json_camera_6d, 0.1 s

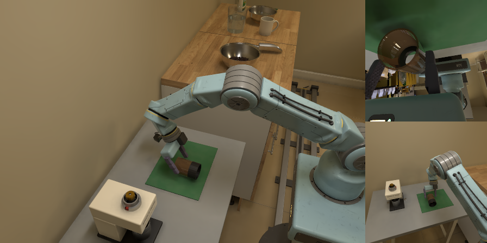R 7 126 1020, 46 79 41, 39 -59 70, 72. Base. Camera 813, 0 -76 -65
{"arm": {"position": [0.007, 0.126, 1.020], "rotation": [-0.796, 0.160, 0.583, 0.395, -0.593, 0.702], "gripper": 0.072}, "base": [0.000, 0.000, 0.000]}

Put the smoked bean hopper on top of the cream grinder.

{"arm": {"position": [0.014, 0.143, 1.026], "rotation": [-0.797, 0.160, 0.583, 0.395, -0.592, 0.703], "gripper": 0.072}, "base": [0.000, 0.000, 0.000]}
